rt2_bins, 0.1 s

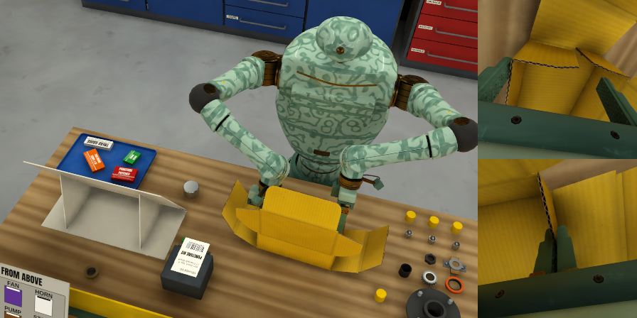R 559 -133 43, 34 -4 -94, -4 -100 3, 3. L 508 94 89, 34 -3 -94, 94 1 34, 108. Base. Camera 1459 7 1359, -65 -16 -75, -25 97 1

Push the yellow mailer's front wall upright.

0 128 128 128 128 128 128 255 133 129 128 127 138 133 4 128 128 128
